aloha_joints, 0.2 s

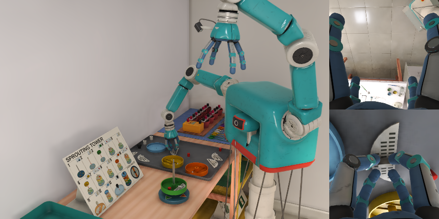R joints 62 92 -115 94 109 -42 -106, 268 -571 31, -14 8 -99, -28 95 11, 22, tips 0 -18 123, 18 0 123, 0 18 123, -17 0 123. L joints 161 52 -146 49 -29 116 -82, 395 334 716, 10 0 -100, 0 -100 0, 126, tips 0 73 123, 73 0 123, 0 -73 123, -73 0 123. Torso joints 523. Base. Camera 839 1264 916, -26 -91 -31, -96 28 -2
[2.809, 0.905, -2.544, 0.849, -0.508, 2.016, -1.425, 1.00, 0.000, 0.073, 0.123, 0.073, 0.000, 0.123, 0.000, -0.073, 0.123, -0.073, 0.000, 0.123, 1.090, 1.601, -2.010, 1.641, 1.905, -0.727, -1.854, 0.17, 0.000, -0.018, 0.123, 0.018, 0.000, 0.123, 0.000, 0.018, 0.123, -0.017, 0.000, 0.123, 0.523, 0.000, 0.000, 0.000]

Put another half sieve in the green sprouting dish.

[2.809, 0.905, -2.544, 0.849, -0.508, 2.016, -1.425, 1.00, 0.000, 0.073, 0.123, 0.073, 0.000, 0.123, 0.000, -0.073, 0.123, -0.073, 0.000, 0.123, 1.072, 1.586, -2.010, 1.630, 1.906, -0.709, -1.855, 0.17, 0.000, -0.017, 0.123, 0.018, 0.000, 0.123, 0.000, 0.018, 0.123, -0.017, 0.000, 0.123, 0.523, 0.000, 0.000, 0.000]
